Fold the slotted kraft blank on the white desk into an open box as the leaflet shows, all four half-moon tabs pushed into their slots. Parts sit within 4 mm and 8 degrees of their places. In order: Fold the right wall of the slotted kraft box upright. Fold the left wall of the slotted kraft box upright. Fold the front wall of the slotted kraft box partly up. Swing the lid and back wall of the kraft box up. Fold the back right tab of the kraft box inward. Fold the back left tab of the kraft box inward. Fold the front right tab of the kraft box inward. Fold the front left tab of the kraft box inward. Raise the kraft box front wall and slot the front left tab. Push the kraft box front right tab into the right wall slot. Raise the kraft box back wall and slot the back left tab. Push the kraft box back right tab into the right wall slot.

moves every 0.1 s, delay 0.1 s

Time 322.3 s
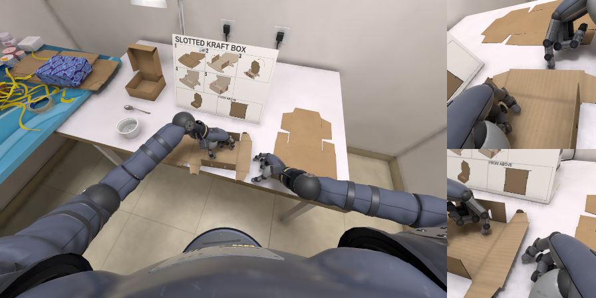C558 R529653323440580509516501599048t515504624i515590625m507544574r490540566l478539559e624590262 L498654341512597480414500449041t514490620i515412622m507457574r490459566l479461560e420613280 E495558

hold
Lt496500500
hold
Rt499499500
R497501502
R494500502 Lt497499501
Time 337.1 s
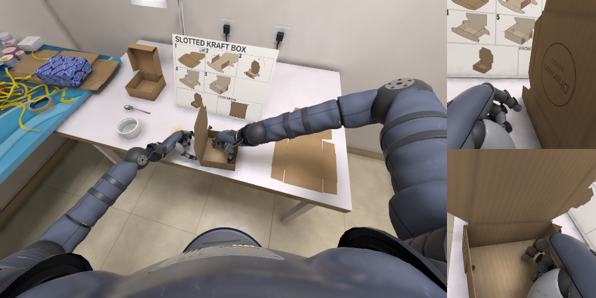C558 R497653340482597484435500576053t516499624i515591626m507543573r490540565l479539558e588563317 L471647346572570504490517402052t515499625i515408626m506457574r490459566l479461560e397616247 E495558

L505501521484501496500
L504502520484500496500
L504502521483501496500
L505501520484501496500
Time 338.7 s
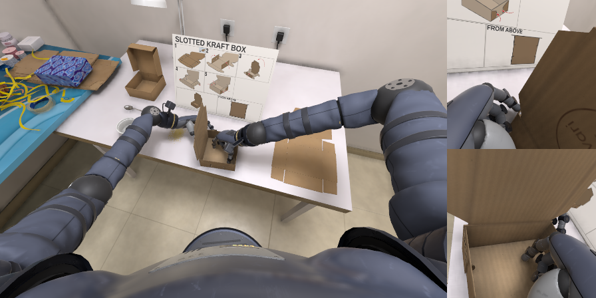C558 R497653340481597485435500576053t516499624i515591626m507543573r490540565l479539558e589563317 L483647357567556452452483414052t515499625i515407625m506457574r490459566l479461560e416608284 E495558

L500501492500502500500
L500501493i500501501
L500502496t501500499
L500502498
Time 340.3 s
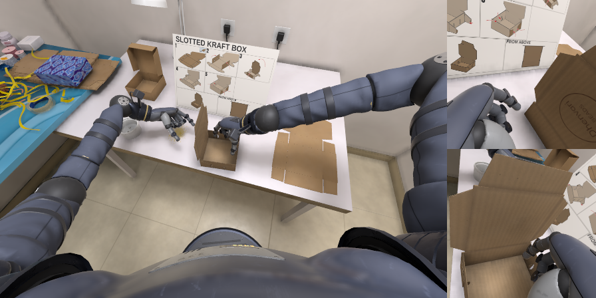C558 R501631339478597488437496577057t515497624i515596625m507543574r490540566l479539559e596548315 L461633354566556450451483415055t515501625i515405625m506456574r490460566l479461560e403603280 E495558

R540478486505504507500 L473474484
R543484484504503506500 L473474482
R543488483505503506500 L475476483
R541491484506504507500 L485486489
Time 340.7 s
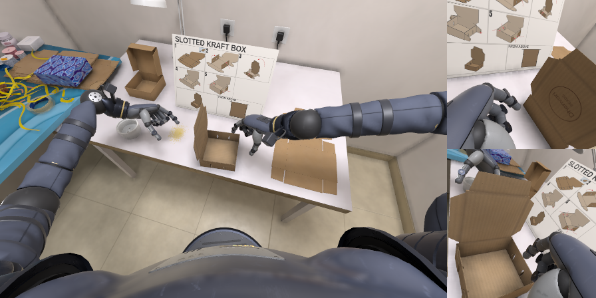C558 R518621333468595497442483580057t515497624i515596625m507543574r490540566l479539559e617549297 L448622347566557450451483415055t515501625i515405625m506456574r490460566l479461560e392600273 E495558

R537494486506504508500 L495496497
R523498492504502505500
hold
hold
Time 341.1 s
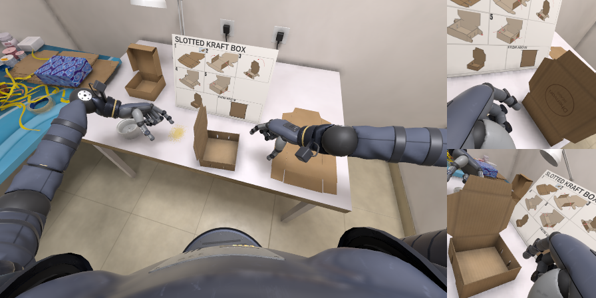C558 R530619328460592506448472581057t515497624i515596625m507543574r490540566l479539559e630552276 L445619345566556450451482415055t515501625i515405625m506456574r490460566l479461560e389599271 E495558

hold
hold
hold
R501500500 L501499499
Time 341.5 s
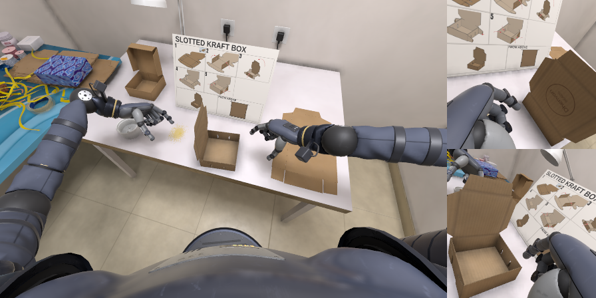C558 R530619328460592505447473581057t515497624i515596625m507543574r490540566l479539559e630552276 L446619345566556450450482415055t515501625i515405625m506456574r490460566l479461560e389599271 E495558

R500500500 L501499499
hold
hold
hold
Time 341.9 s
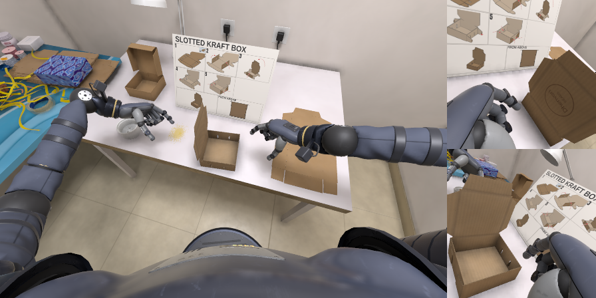C558 R530619328460592505447473581057t515497624i515596625m507543574r490540566l479539559e631552276 L446619345566556450450482415055t515501625i515405625m506456574r490460566l479461560e389599271 E495558

hold
hold
hold
hold
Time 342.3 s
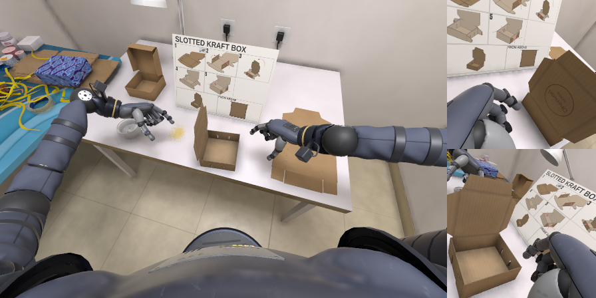C558 R530619328460592505447473581057t515497624i515596625m507543574r490540566l479539559e630552276 L446619345566556450450482415055t515501625i515405625m506456574r490460566l479461560e389599271 E495558

hold
hold
hold
hold
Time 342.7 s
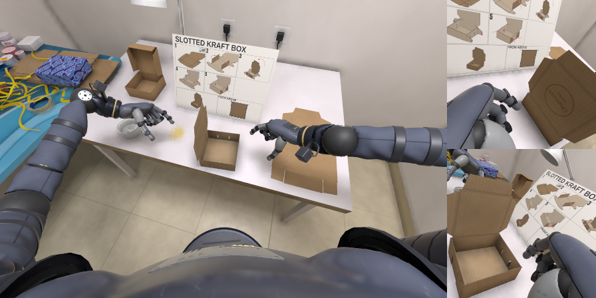C558 R530619328460592505447473581057t515497624i515596625m507543574r490540566l479539559e630552276 L446619345566556450450482415055t515501625i515405625m506456574r490460566l479461560e389599271 E495558

done
